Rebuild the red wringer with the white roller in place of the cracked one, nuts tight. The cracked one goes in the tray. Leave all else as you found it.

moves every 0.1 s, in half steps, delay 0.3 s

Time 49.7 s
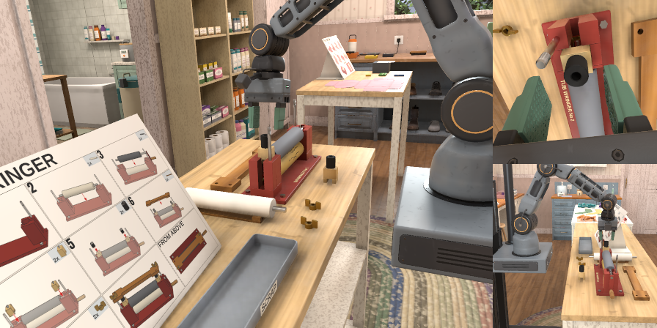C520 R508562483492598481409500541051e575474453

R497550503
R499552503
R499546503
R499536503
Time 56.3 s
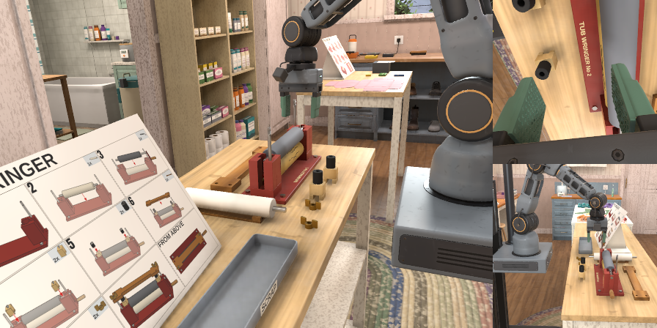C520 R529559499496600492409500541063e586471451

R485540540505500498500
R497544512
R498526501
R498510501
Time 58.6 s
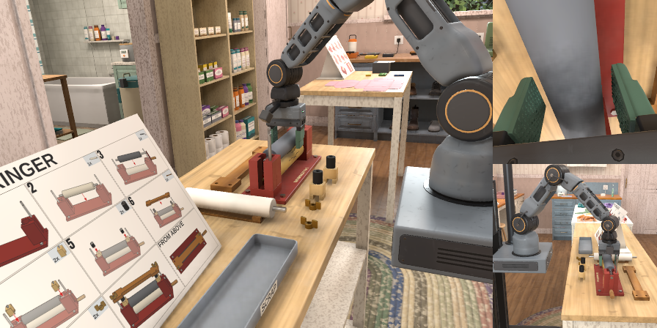C520 R523584516500600500409500541063e570484469

R499502503500500500490
R499502503500500500490
R499496503500500500490
R499478503
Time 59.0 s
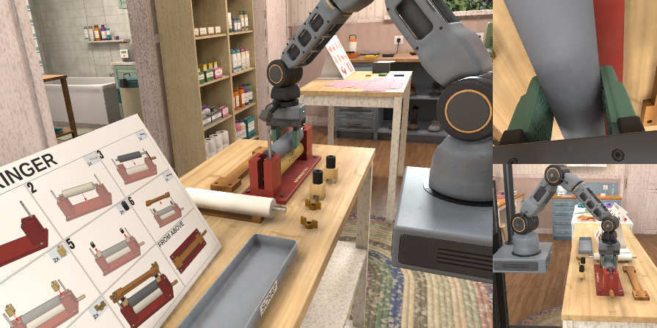C520 R523584516500600500409500541044e570484469

R499454503
R499432503
R499418503
R499406503
R510412509
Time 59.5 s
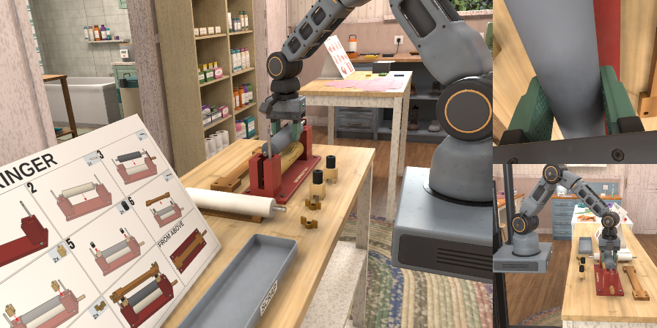C520 R523578516500600500409500541044e571482467

R540438526
R567466543
R583488549
R590498550
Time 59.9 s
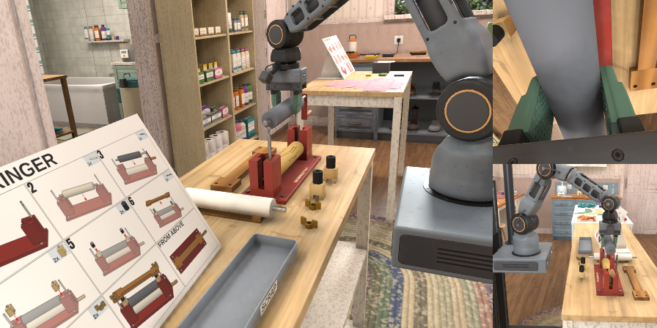C520 R525559517500600500409500541044e577477462

R592502551
R590510550
R584530546
R573554542
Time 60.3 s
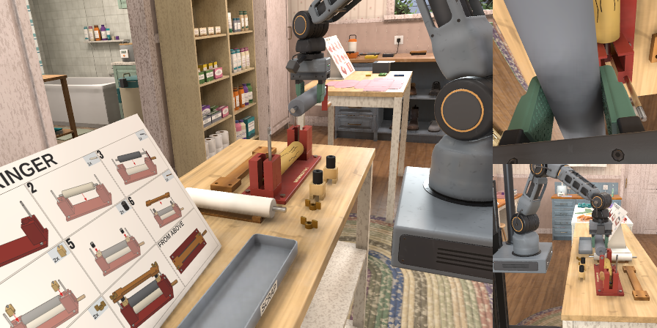C520 R544556528499600500409500541044e585474462

R559576535
R547588527
R540594522
R537596521
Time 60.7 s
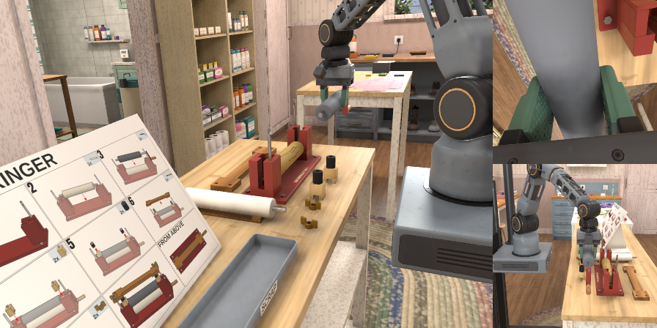C520 R561564537499600500409500541044e589476467

R537596521
R531592517
R516580511
R503562503
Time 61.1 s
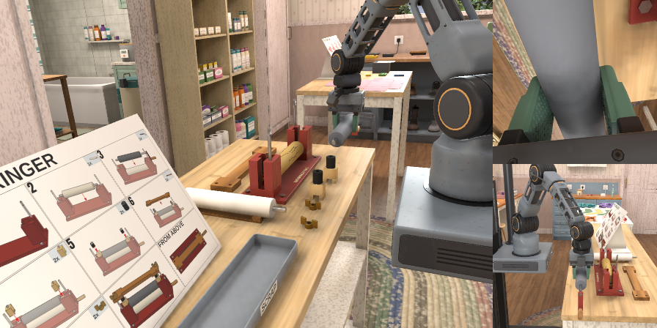C520 R570585542500600500409500541044e590482478

R498540501
R498522501
hold
hold
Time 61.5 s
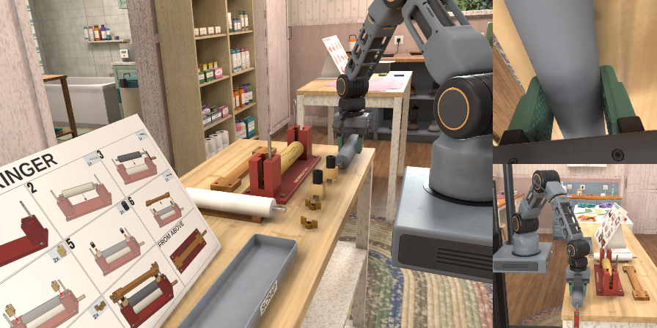C520 R573601544500600500409500541044e589490488

hold
R499506503500500500518
hold
hold
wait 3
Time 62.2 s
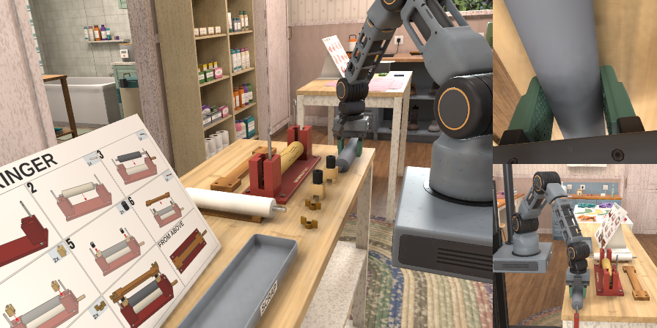C520 R573602544500600500409500541044e589491489

R498494501
R498470501
R492446497
R472432486
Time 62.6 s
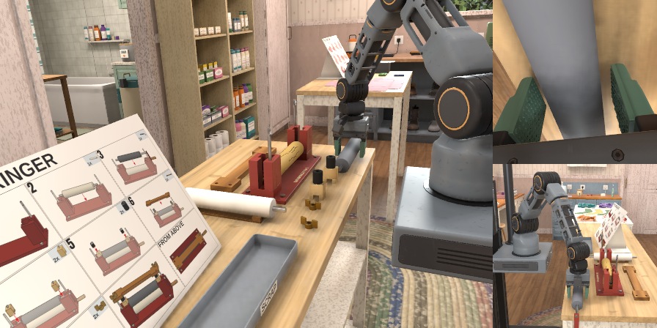C520 R573602544500600500409500541062e588491489

R452428475
R436434465
R427442458
R420446457
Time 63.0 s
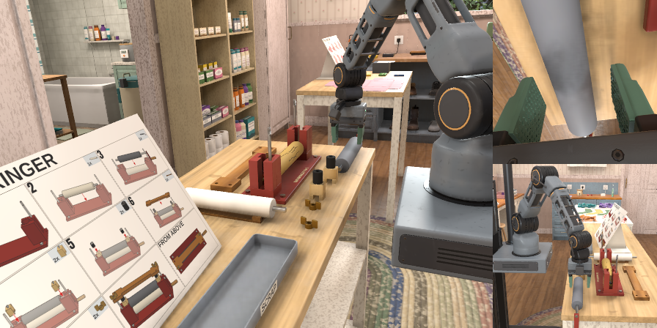C520 R569589541500600500409500541062e589485483

R417452456
R414462453
R410474450
R409488448
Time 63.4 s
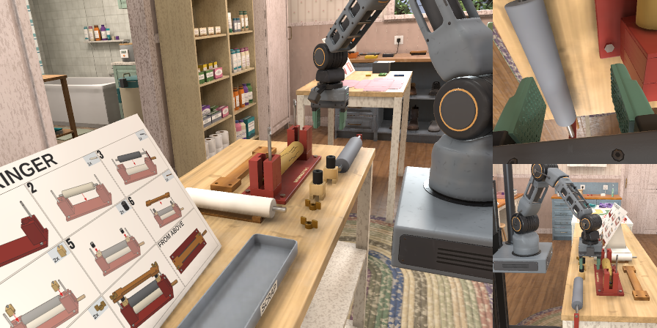C520 R553576531500600501409500541062e585479471

R409500448
R410508450
R425520459
R460540478
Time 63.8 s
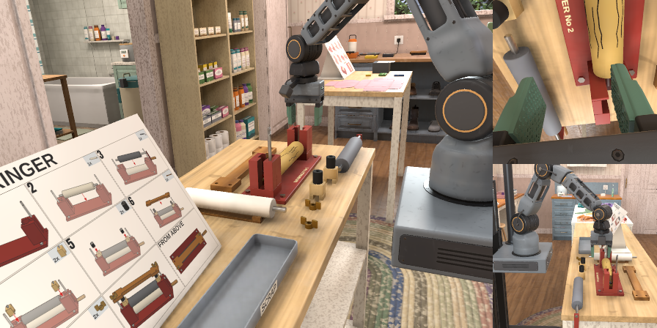C520 R534570519500600500409500541062e580477465

R489548496
R500530504
R500510504
hold
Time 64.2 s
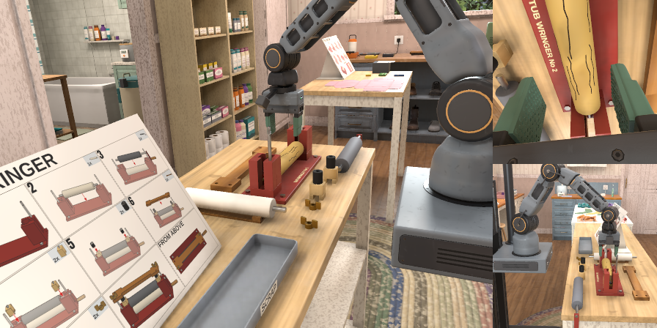C520 R521575512500600500409500541062e573479464

hold
R500528504
R498552505
R498566505
R500566504
